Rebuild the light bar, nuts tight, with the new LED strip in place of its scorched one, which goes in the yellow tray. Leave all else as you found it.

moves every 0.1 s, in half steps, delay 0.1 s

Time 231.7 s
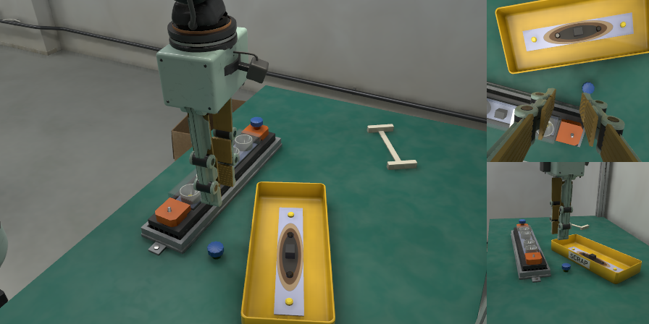C535 R484615394500600502472502404042e439423400

R490554465496478501500
R496542485496490499500
R499522496
R501508502
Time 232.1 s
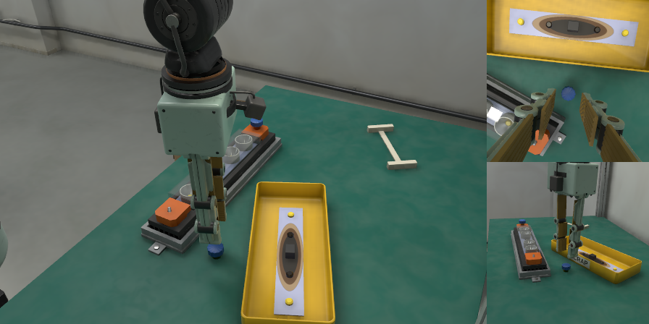C535 R483625387500600501488501401042e445429396

hold
R500500500500500500500
hold
hold
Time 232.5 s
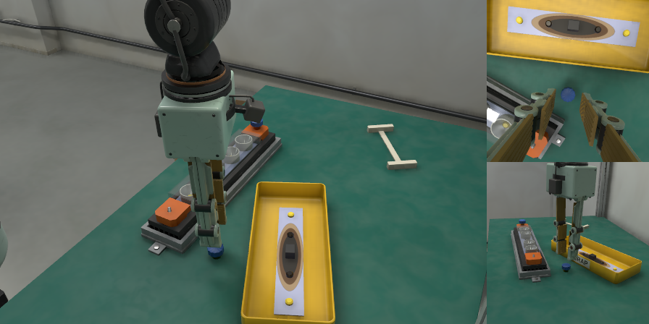C535 R483625387500600500488500401042e445429396

R500504500
R500526500
R500546500
R502548499
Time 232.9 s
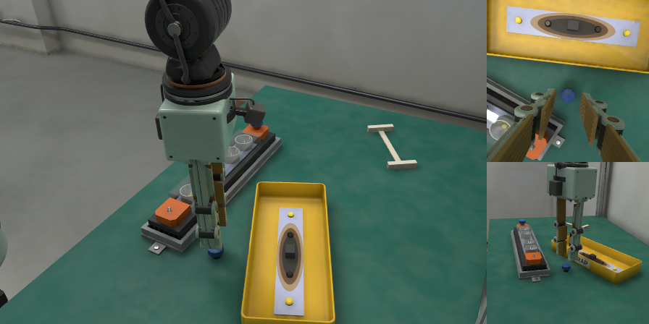C535 R483627387500600500487500401042e447431396

R500534500
R500518500
hold
hold
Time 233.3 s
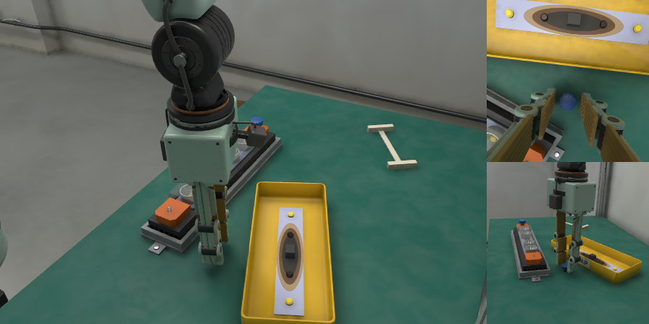C535 R483635387500600500487500401042e453437394

R500500500500500500479
R500500500
hold
hold
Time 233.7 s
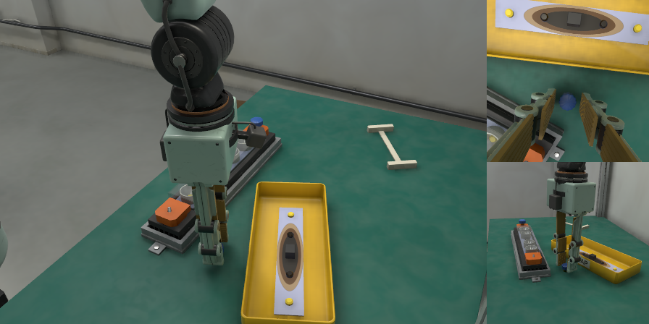C535 R483635387500600500487500401031e453437394

hold
hold
hold
R500500500500500500494
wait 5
R500494500
R500486500500496500500
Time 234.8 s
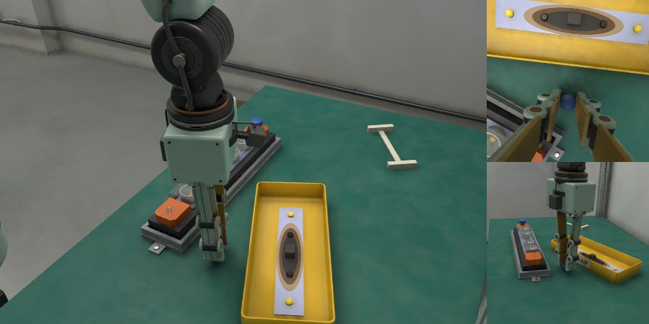C535 R483635387500600500487500401025e452436394

R498470501500480500500
R497458503500460500500
R497456503500442500500
R497466503500430500500
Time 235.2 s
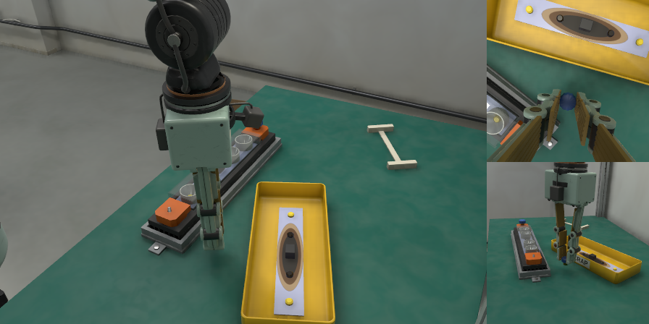C535 R482627388501600500516500401025e446430396

R495472504501426502500
R493472504501426502500
R491474506500424500500
R490476509500424500500
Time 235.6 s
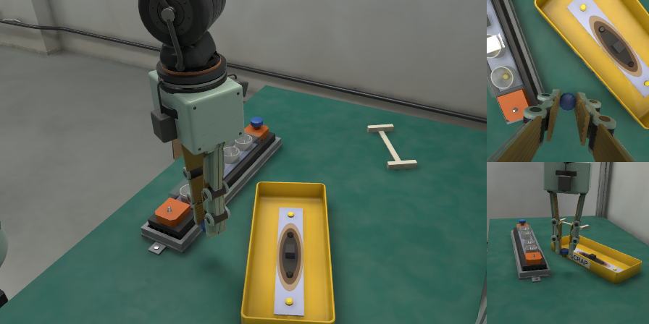C535 R481621389500600500567500426025e441425397

R488478509500426500500
R484478511501426502500
R480482512501424502500
R479488514500424500500
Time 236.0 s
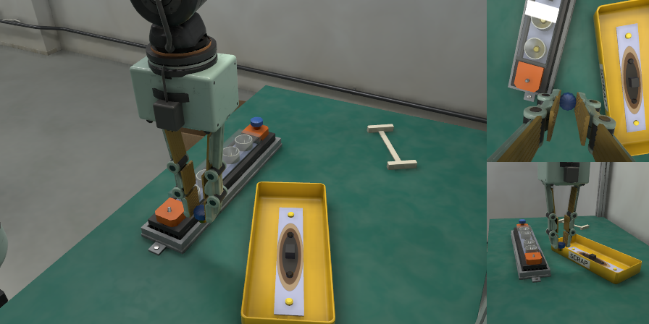C535 R477616391500600500597500475025e437421400

R479490516500426500500
R478492517500426500500
R478498517501426502500
R478500517501426502500
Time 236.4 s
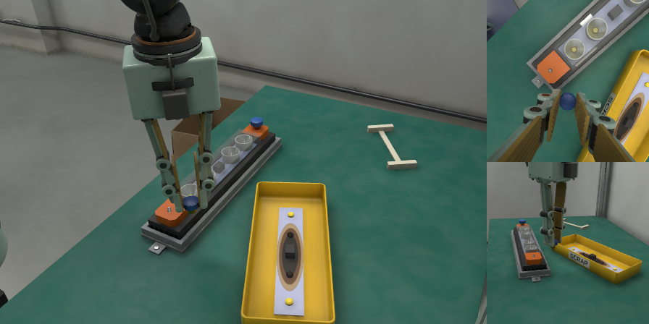C535 R473615395500600500595500531025e435419402

R478500517501424502500
R476500517500424500500
R472502520500426500500
R469502523501430502500
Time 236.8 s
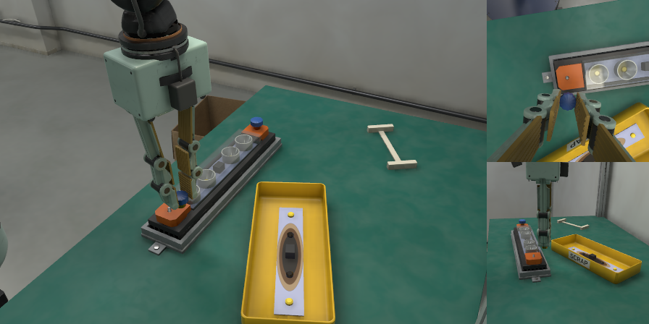C535 R468615398500600500568500573025e434418404

R472504520501450502500
R478508517502474501500
R488506508502490501500
hold
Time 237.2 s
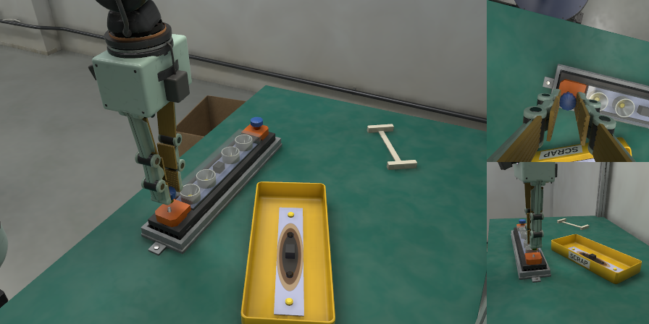C535 R463616402500600500541500591025e433417407

R500500500
hold
hold
hold
R500510500499498498500
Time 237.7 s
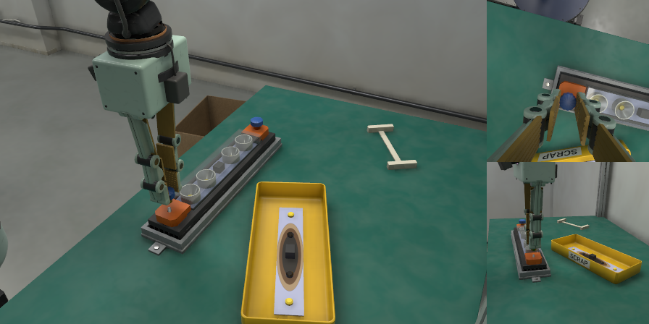C535 R463616402499600500541500591025e434417406

R500520500
R500522500
R500518500
R500512500
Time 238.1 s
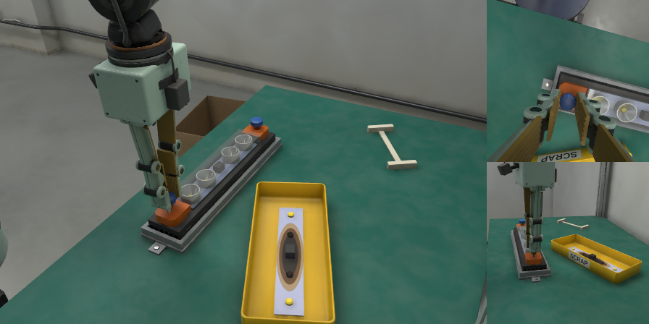C535 R463620402500600500540500592025e438420406

hold
hold
R500502500500534500500
R500502500500568500500
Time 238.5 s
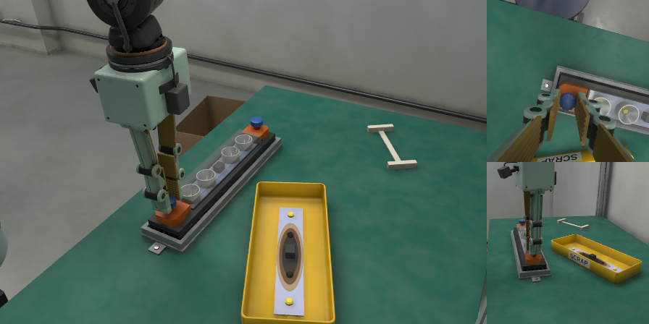C535 R462621402500600500543500590025e438421406

R501500502500580500500
R501500502500580500500
R500500500500580500500
R500500500500580500500
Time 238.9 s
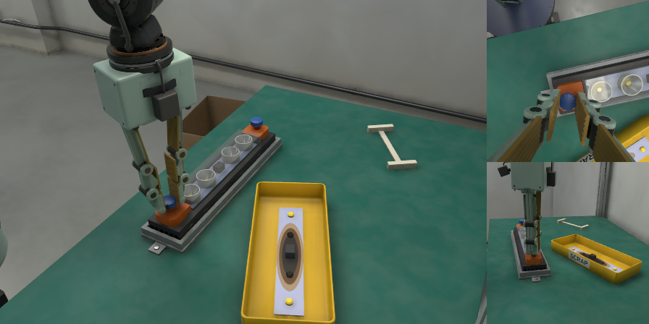C535 R463621402500600500586500550025e438421406

R500500500500580500500
R500500500500580500500
R500500500500580500500
R500500500500580500500
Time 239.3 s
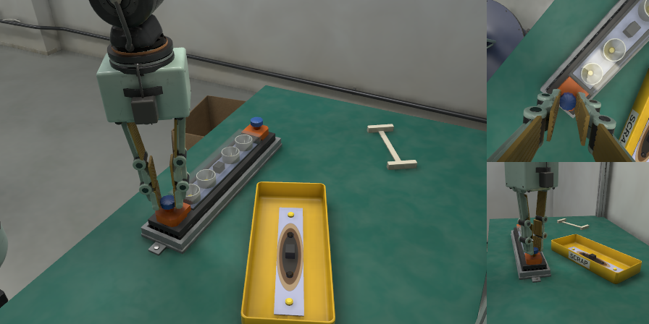C535 R463621402500600500600500491025e438421406

R500500500500578500500
R502500499500580500500
R500500500500582500500
R500500500502582499500
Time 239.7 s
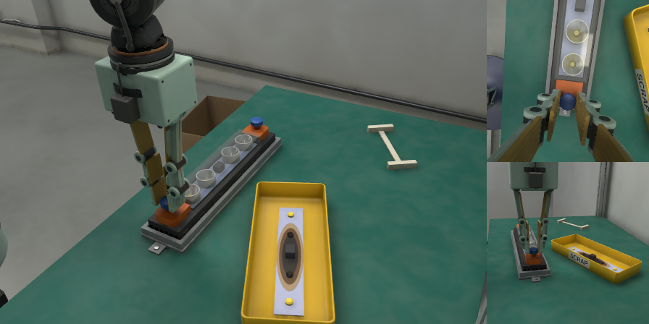C535 R463621402500600500581500442025e438421406

R500500500500582500500
R502500499501582502500
R500500500501584502500
R500500500500584500500
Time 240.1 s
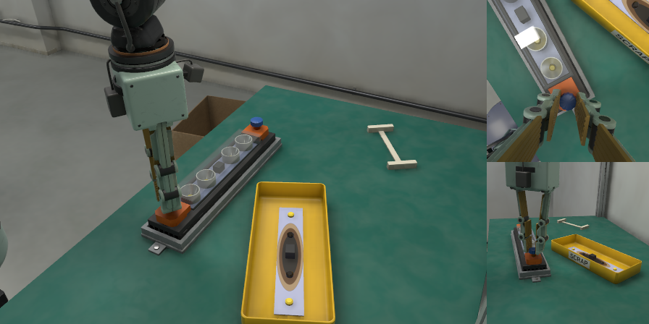C535 R463621402499600500524500403025e438421406

R500500500500582500500
R500500500500582500500
R500500500500582500500
R500500500500580500500
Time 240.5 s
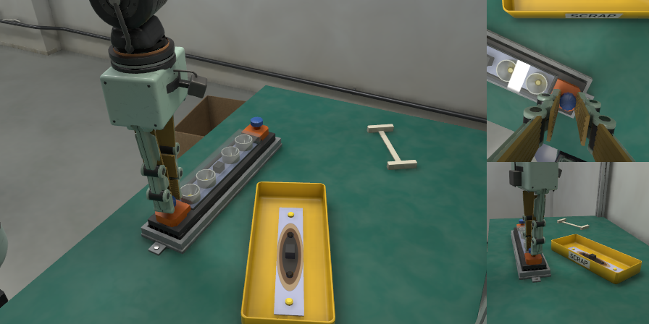C535 R463621402500600500461500408025e438421406

R499500498500580500500
R500500500500580500500
R500500500500580500500
R500500500500578500500
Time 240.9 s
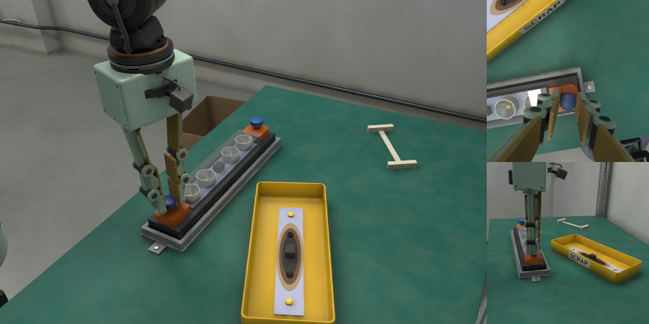C535 R463621402500600501415500447025e438421405

R500500500500578500500
R500500500500580500500
R500500500500580500500
R500500500500578500500
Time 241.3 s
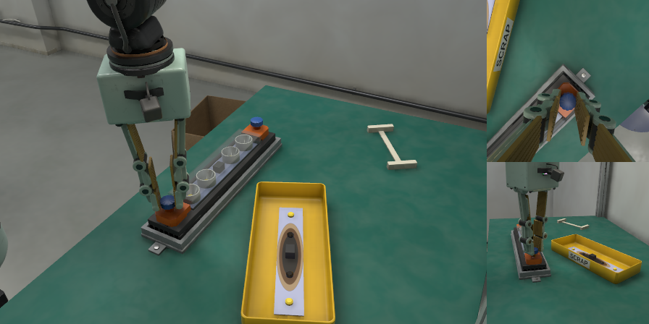C535 R463621402500600500400500505025e438421405

R500500500500578500500
R500500500500580500500
R500500500500580500500
R500500500500580500500
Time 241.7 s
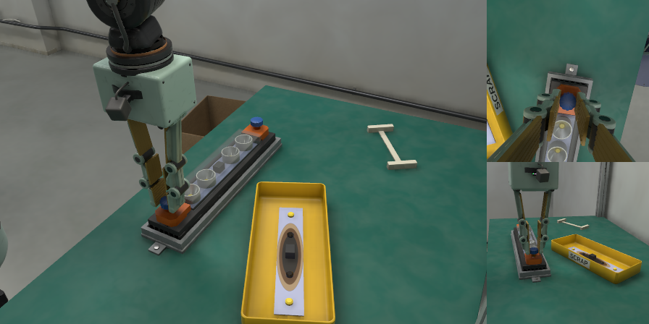C535 R462621402500600500421500561025e438421406

R500500500500580500500
R500500500500580500500
R500500500500578500500
R500500500500558500500
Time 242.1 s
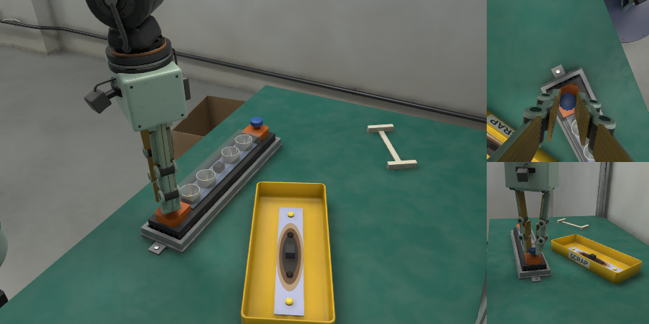C535 R462621402500600500470500595025e438421406

R500500500500526500500
hold
hold
hold
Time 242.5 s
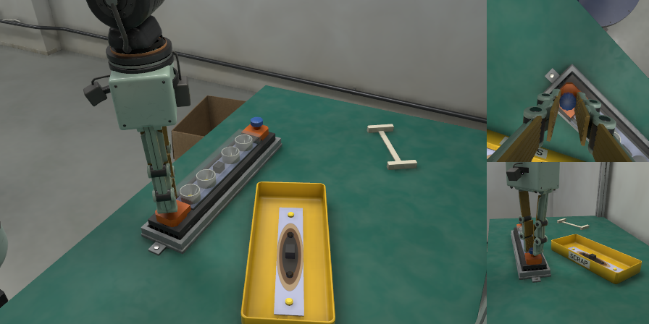C535 R462621402500600500489500599025e438421406

hold
hold
hold
R500500500500500500510
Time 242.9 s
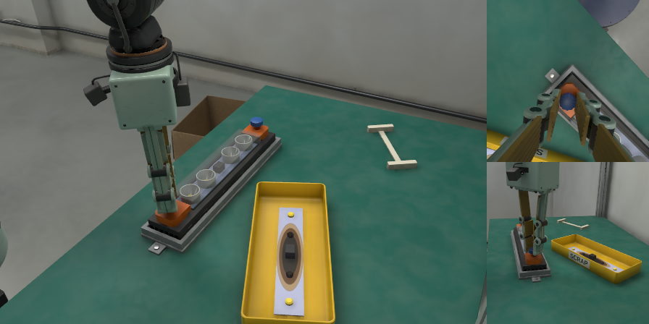C535 R462621402500600500488500599025e438421406

hold
hold
hold
R500500500500498500500
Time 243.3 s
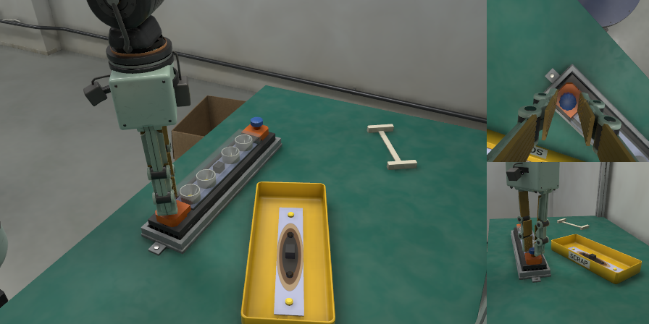C535 R462621402500600500488500599036e438421406

R500500500500472500500
R500500500500440500500
R500500500500424500500
R500500500500422500500
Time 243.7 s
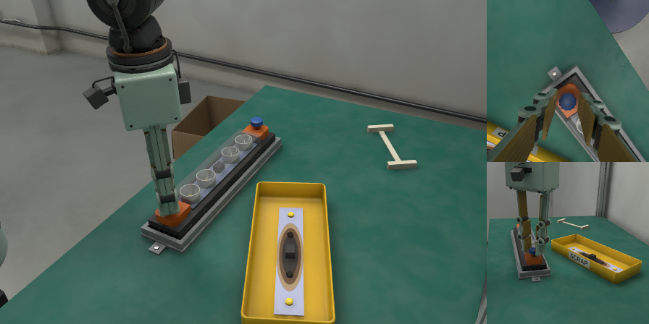C535 R462621402500600500467500594036e438421406

R500500500500424500500
R500500500500422500500
R500500500500422500500
R500500500500422500500
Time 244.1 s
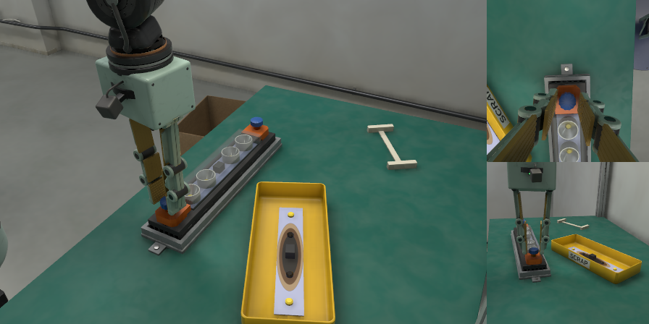C535 R462621402500600500415500553036e438421406

R500500500500422500500
R500500500500422500500
R500500500500420500500
R500500500500420500500
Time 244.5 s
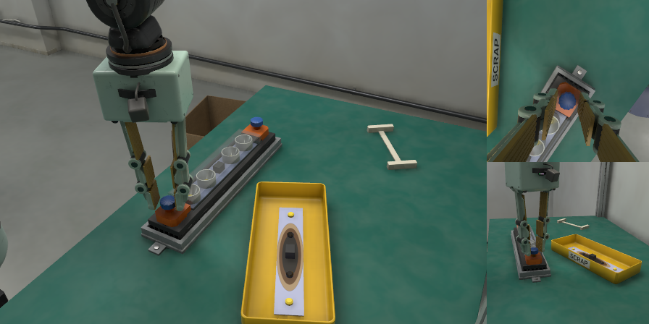C535 R462621402500600500400500496036e438421406

R500500500500420500500
R500500500500420500500
R500500500500420500500
R500500500500420500500
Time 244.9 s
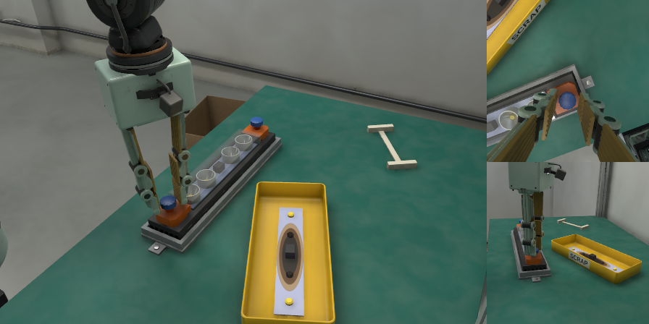C535 R462621402500600500421500439036e438421406

R500500500500420500500
R500500500500420500500
R500500500500420500500
R500500500500418500500
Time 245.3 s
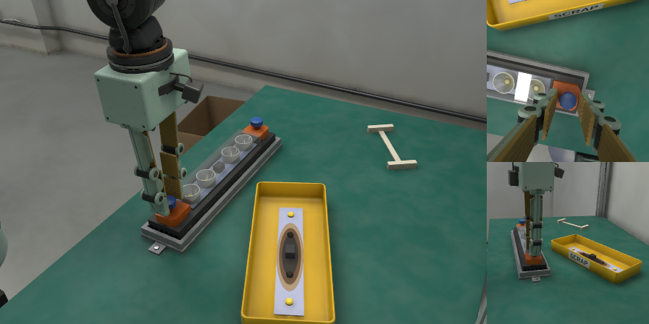C535 R462621402500600500471500404036e438421406

R500500500500420500500
R500500500500420500500
R500500500500420500500
R500500500500420500500
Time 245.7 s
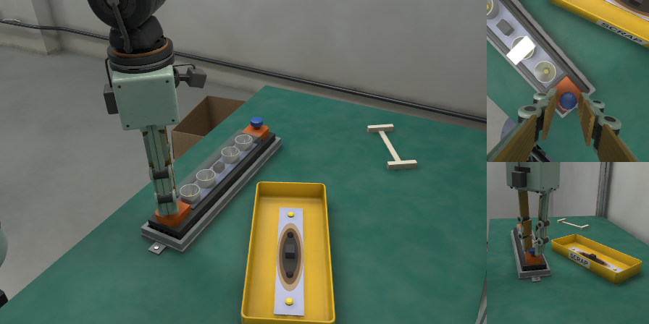C535 R463621402500600500532500405036e438421406

R500500500500420500500
R500500500500420500500
R500500500500418500500
R500500500500418500500
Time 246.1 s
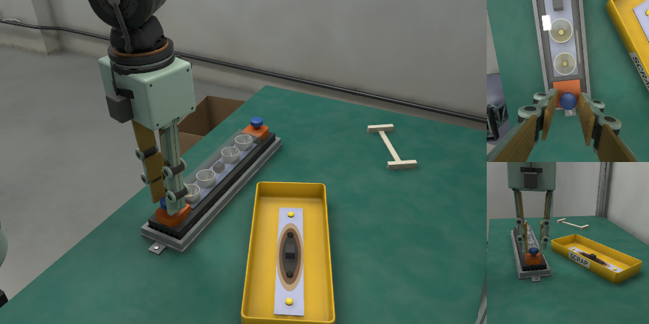C535 R463621402500600500581500441036e438421406

R500500500500420500500
R500500500500420500500
R500500500500420500500
R500500500500420500500
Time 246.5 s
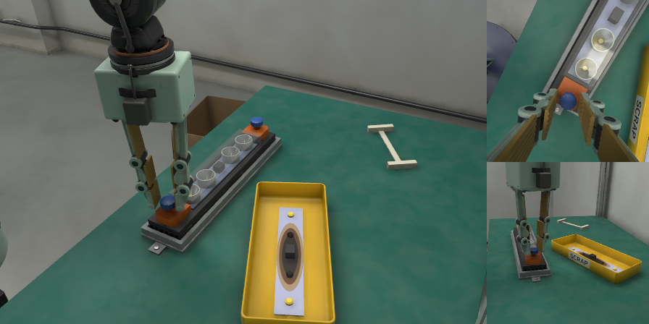C535 R463621402500600500600500500036e438421406

R500500500499430498500
R500500500499462498500
R500500500500490500500
hold
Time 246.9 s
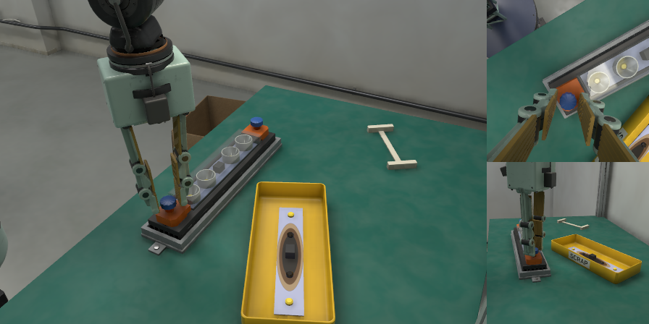C535 R462621402500600500592500539036e438421406

R500500500500500500485
hold
hold
hold
